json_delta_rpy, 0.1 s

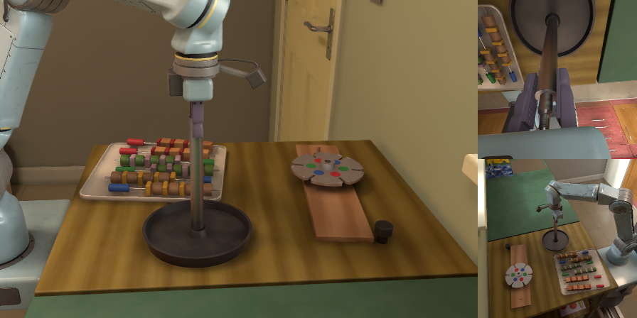R 492 -199 211, 0 0 -100, 8 -100 0, 21. Base. Camera 472 -958 510, 10 90 -42, 99 -11 2

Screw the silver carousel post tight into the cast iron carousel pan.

{"arm": {"position": {"x": -1.8, "y": 0.5, "z": 0.0}, "rotation": {"roll": 0.0, "pitch": 0.0, "yaw": -11.4}, "grip": 0.00}}
